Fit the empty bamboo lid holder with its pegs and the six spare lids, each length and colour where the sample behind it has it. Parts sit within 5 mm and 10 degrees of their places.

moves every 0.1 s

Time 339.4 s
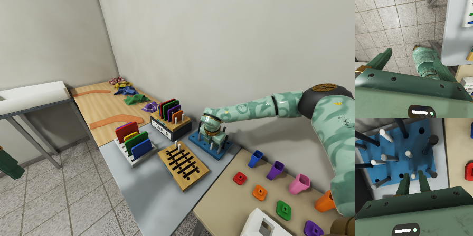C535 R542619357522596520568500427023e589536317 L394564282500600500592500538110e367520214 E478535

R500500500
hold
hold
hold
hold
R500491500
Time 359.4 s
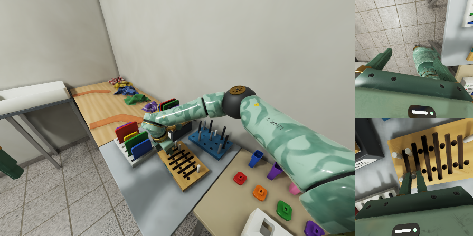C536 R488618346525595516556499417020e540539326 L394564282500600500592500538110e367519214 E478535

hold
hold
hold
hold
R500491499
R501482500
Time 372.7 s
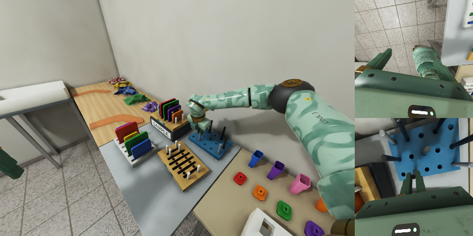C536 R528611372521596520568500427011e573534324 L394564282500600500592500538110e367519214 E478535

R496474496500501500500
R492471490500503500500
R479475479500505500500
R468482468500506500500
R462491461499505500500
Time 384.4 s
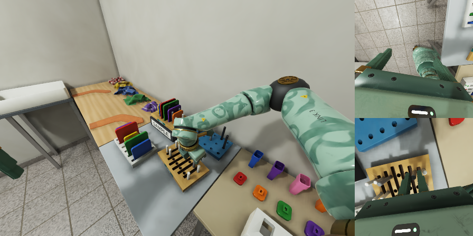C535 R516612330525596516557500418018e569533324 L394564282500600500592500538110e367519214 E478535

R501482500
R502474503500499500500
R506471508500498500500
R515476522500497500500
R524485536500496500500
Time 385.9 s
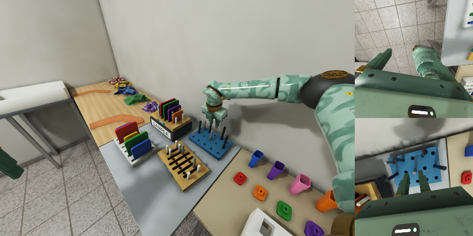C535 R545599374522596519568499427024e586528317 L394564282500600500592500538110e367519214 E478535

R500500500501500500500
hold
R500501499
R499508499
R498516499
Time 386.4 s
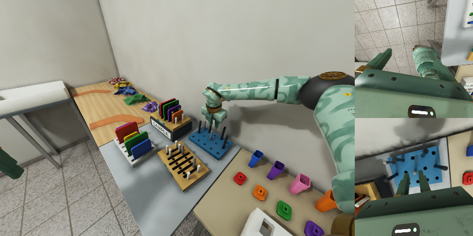C535 R545601374522596520568500427024e586529318 L394564282500600500592500538110e367519214 E478535

R499522499
R500525499
R500523499
R500517500
R500509500
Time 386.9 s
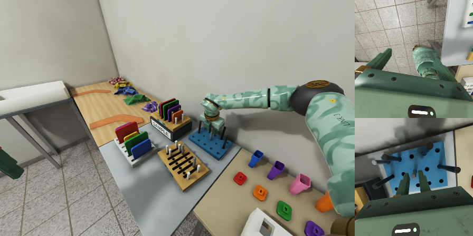C535 R545612374522596520568500427024e585534319 L394564282500600500592500538110e367519214 E478535

hold
hold
R501499499500500500476
hold
hold
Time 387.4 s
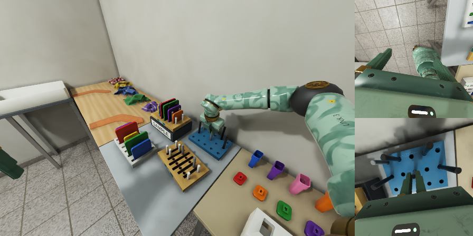C535 R545612373522596520568500427011e585534319 L394564282500600500592500538110e367519214 E478535

hold
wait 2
R500491500
R500482500
R499474499
R497468498500501500500
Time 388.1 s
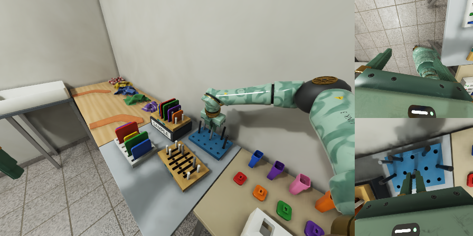C535 R545606373522595520568500427011e586531319 L394564282500600500592500538110e367519214 E478535

R491460494500502500500
R484455489500503500500
R474458482500503500500
R465466477500503500500
R458477474499503500500
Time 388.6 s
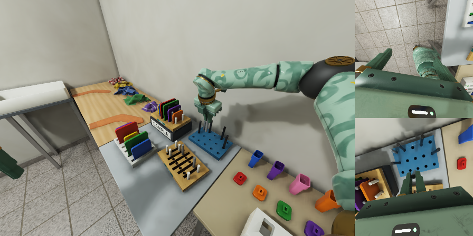C535 R532584365523595520564501423011e582521318 L394564282500600500592500538110e367519214 E478535

R455486471499503500500
R453494470
R453499470500502500500
R454505469500502501500
R455510470500502501500
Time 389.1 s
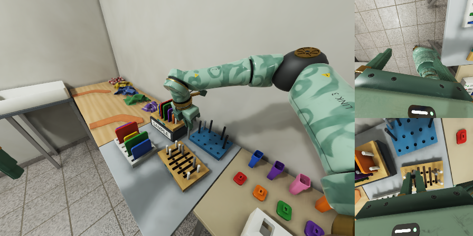C535 R507583350524595518561500421011e565517321 L394564282500600500592500538110e367519214 E478535

R458519472500503501500
R462528475500503501500
R473537482500503501500
R484540489500502501500
R494534495
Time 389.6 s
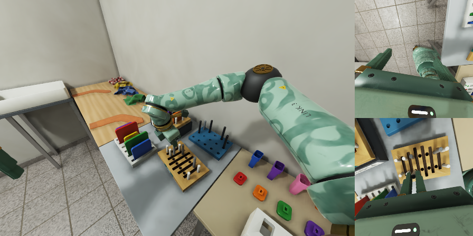C535 R493600340524595517557500418011e549526325 L394564282500600500592500538110e367519214 E478535

R498523498
R500511499500501500500
R501503500
R501500500500500500500
hold
R500500500
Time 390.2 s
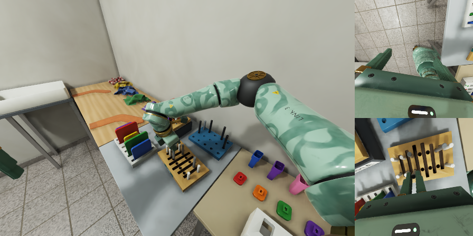C535 R492605340524596517557500418011e547530325 L394564282500600500592500538110e367519214 E478535

R500504500
R500508500499500499500
R500510500
R500511499
R500512499
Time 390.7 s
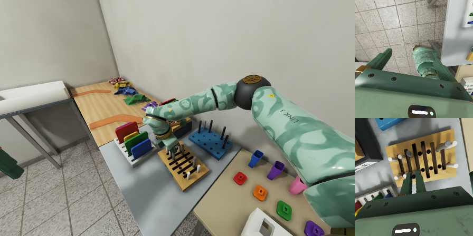C535 R492609340525595516557499418011e546532326 L394564282500600500592500538110e367519214 E478535

R500513499
R501514500
R501514500
hold
hold
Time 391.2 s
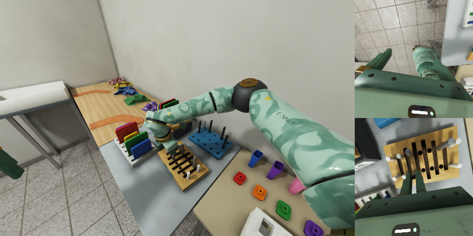C535 R492612341525595517557500417011e545535326 L394564282500600500592500538110e367520215 E478535

hold
R501504500
R501500500499500501510
R501499500499500501507
hold
hold
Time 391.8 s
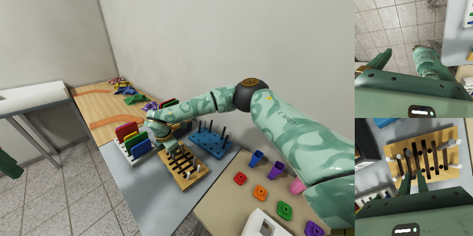C536 R492612340524596516557499418018e546534326 L394564282500600500592500538110e367519214 E478535

R500499499
hold
hold
R500491499
R501482500
R503475503500499500500
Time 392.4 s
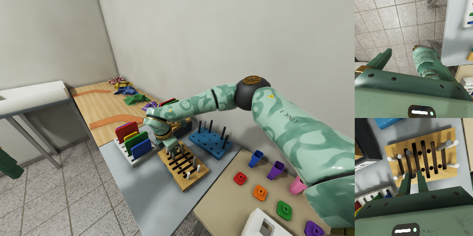C535 R492609340524596516557499418018e547532326 L394564282500600500592500538110e367519214 E478535

R508472509501498500500
R517472521501497500500
R527477532500496499500
R534484540500497499500
R537490543500498500506
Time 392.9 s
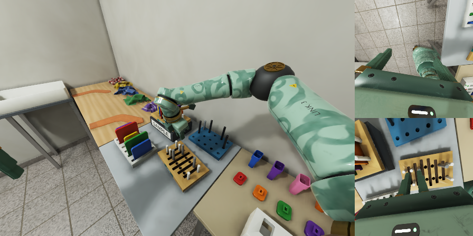C535 R502596353524596518561500421018e556524324 L394564282500600500592500538110e367519214 E478535

R537495543500498500500
R537497543500498500500
R537499543501498500500
R537500544501498499500
R537501543501498499500
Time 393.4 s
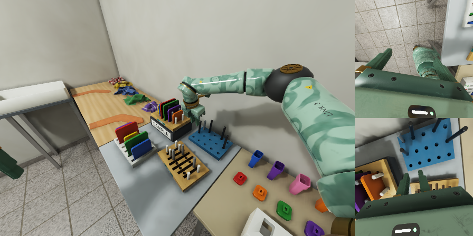C535 R522595376523596518564499423024e566526324 L394564282500600500592500538110e367519214 E478535

R536501543501498500500
R534503541501497500500
R531505537501497500500
R523507528501497499500
R514508518501497499500
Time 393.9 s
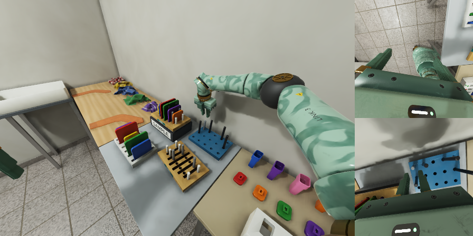C536 R539597396522596519567500426024e565532325 L394564282500600500592500538110e367519214 E478535

R506505508
hold
hold
hold
hold
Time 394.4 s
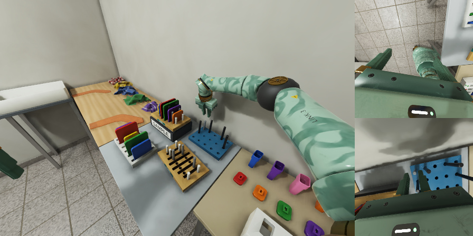C535 R540599398522595520568500427024e564533325 L394564282500600500592500538110e367519214 E478535

R499508499
R499517499
R499524499
R499525500
R500523499
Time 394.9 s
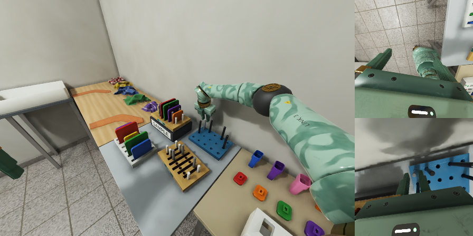C535 R540609398522595520568500427024e563538326 L394564282500600500592500538110e367519214 E478535

R500518499
R500509500
hold
hold
R500499499500500500476
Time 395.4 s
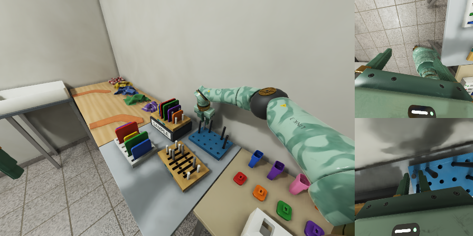C535 R540612398522595520568500427024e562541326 L394564282500600500592500538110e367519214 E478535

hold
hold
hold
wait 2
R500491500
R500482500
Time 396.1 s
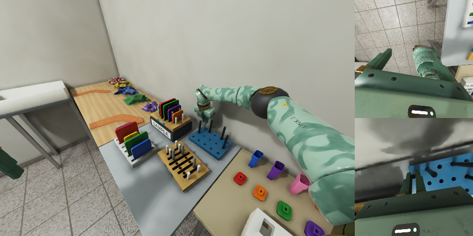C536 R540610398522595520568500427011e562540326 L394564282500600500592500538110e367519214 E478535

R500473499
R500466497500501500500
R499457491500502500500
R498452483500502500500
R496455470500502500500
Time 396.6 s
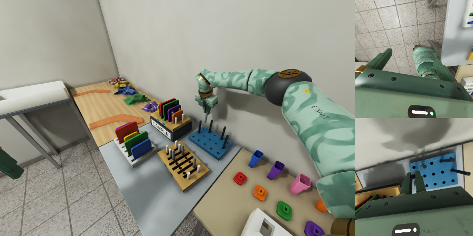C536 R539590393522595521567501426011e567529324 L394564282500600500592500538110e367519214 E478535

R495464458499503500500
R493478450499503500500
R492490445499503500500
R489497443
R485499444499502500500
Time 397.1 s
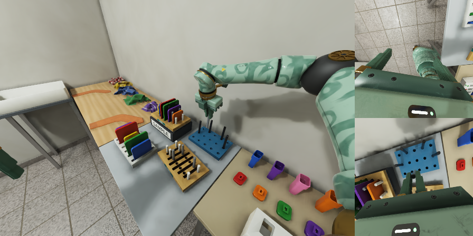C535 R534582366523595520564501423011e581518317 L394564282500600500592500538110e367519214 E478535

R480500445499502500500
R476501447499502500500
R471501449499502500500
R467500451499502500500
R464503453499503500500
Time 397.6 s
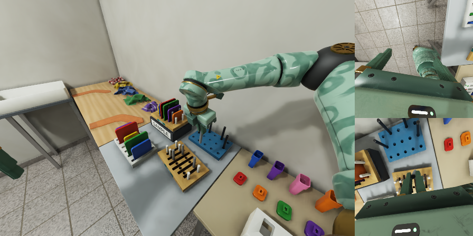C535 R520582340525595519561500421011e578515317 L394564282500600500592500538110e367519214 E478535

R463508455
R465519460499502500500
R470530465499502501500
R479540475499503501500
R488544485
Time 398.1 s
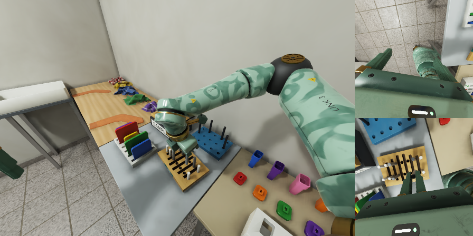C535 R506596323526595518557500418011e561520323 L394564282500600500592500538110e367519214 E478535

R495537493
R498525497
R500512498
R500504499
hold
hold
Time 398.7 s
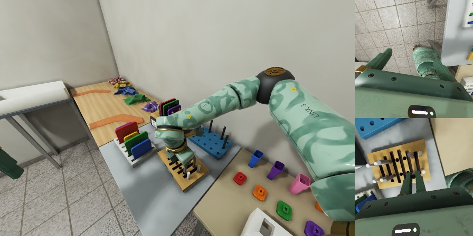C535 R505605322525595517557500418011e557528325 L394564282500600500592500538110e367519214 E478535

R499504499
R498508499
R498511499
R499511499
R500511500
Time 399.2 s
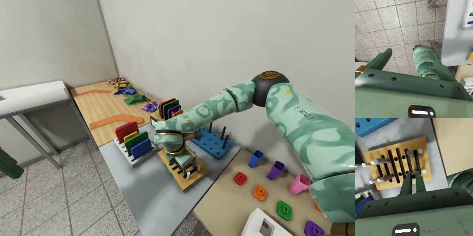C535 R504609322526595517557500418011e556530326 L394564282500600500592500538110e367519214 E478535

R501512500500500501500
R501514500500500501500e501513501
R501513500
R500510500
R501509500
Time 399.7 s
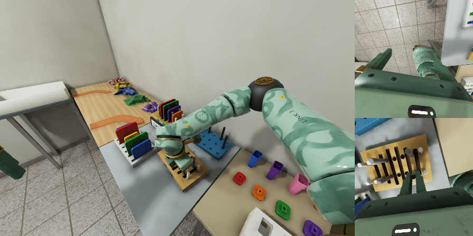C535 R503613323525595518557501418011e555534327 L394565282500600500592500538110e367520215 E478535

hold
hold
R501503500
R501500500500500500510
R501499500500500500507
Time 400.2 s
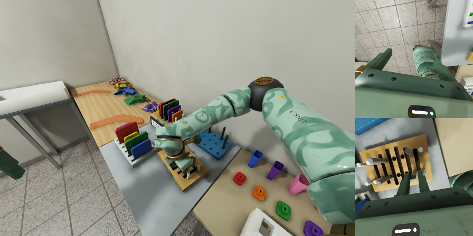C536 R504613322525595518557500418021e555534326 L394564282500600500592500538110e367520214 E478535

R501498500
hold
hold
hold
R500492500
R500483500
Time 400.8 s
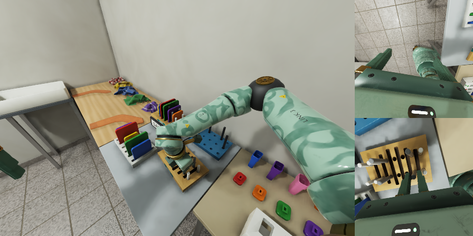C536 R504612322525595518557500418018e556533326 L394564282500600500592500538110e367520214 E478535

R501475502
R503473507500498500500
R509476521499497500500
R515483536500497500500
R519491546500498500500
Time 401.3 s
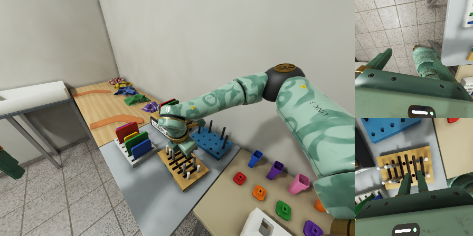C535 R506601329524595518559500419018e562525324 L394564282500600500592500538110e367520215 E478535

R520497550500497500506
R521500551500497500500
R521500551501497500500
R521499551501497500500
R520499551501497500500
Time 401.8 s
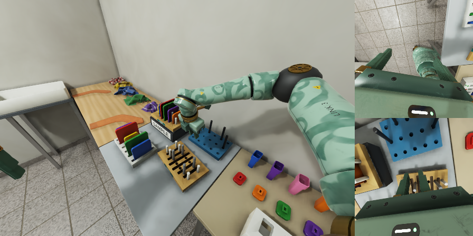C535 R518599357523596519564500423024e570526323 L394564282500600500592500538110e367520214 E478535

R521500551500497500500
R520501550500497500500
R519500548501497500500
R518500544
R514500534501498500500
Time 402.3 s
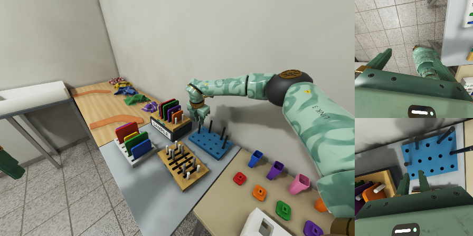C535 R528599383522596519567500426024e567529324 L394564282500600500592500538110e367520214 E478535

R508500523
R503500511
hold
hold
hold
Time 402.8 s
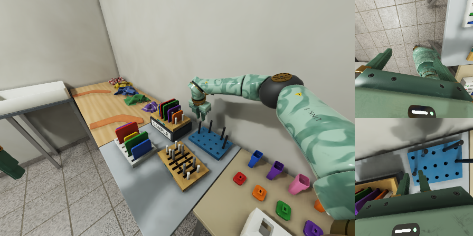C535 R530599389521596520568500427024e565531325 L394564282500600500592500538110e367520214 E478535

hold
hold
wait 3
R499507499
R499514499
R500518499
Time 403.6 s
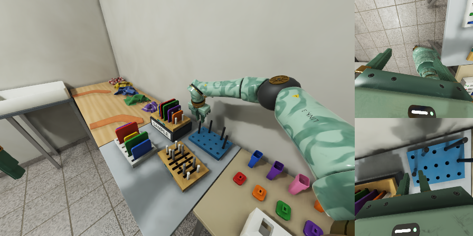C535 R530603389521596520568500427024e564533325 L394564282500600500592500538110e367520214 E478535

R500515500
R500509499
hold
hold
R501499500500500500476
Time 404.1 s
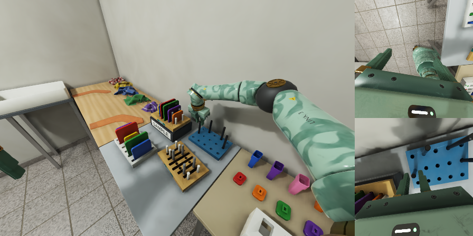C535 R530607389521596520568500427022e564535326 L394564282500600500592500538110e367520214 E478535

hold
hold
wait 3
R500491499
R500482499
R500473499
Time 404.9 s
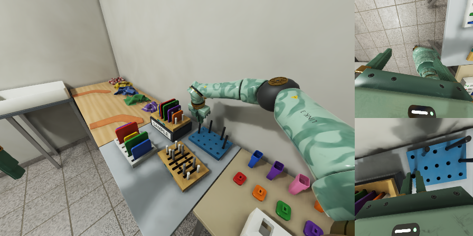C536 R530603389521596520568500427011e565533325 L394564282500600500592500538110e367520214 E478535

R498468496500501500500
R492467484500503500500
R486471470500504500500
R480482458500504500500
R477493451499504500500
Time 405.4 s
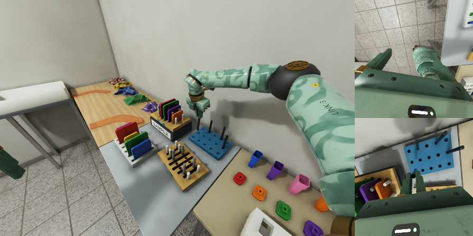C535 R525589378522595520564501424011e568523323 L394564282500600500592500538110e367520215 E478535

R476499448499503500500
R475500447499503500500
R474500446499504500500
R475503448499504501500
R479513456499504501500
